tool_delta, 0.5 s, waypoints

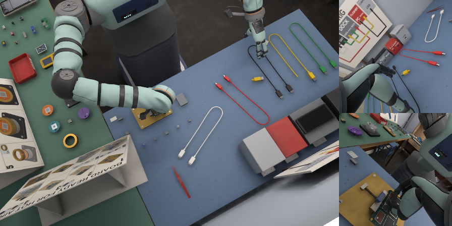R -164 980 332, -3 99 -17, -47 14 87, 0, tips 14 34 90, 17 42 91, 6 37 60. L 222 896 516, 0 100 0, -47 -1 88, 81, tips 13 10 103, 18 -89 104, 3 -90 105. Base. Camera 1000, -9 95 28, 100 10 0

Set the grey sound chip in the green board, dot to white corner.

R504501500500500500501t501505497i500495497m500500495 L500500500 B500500500
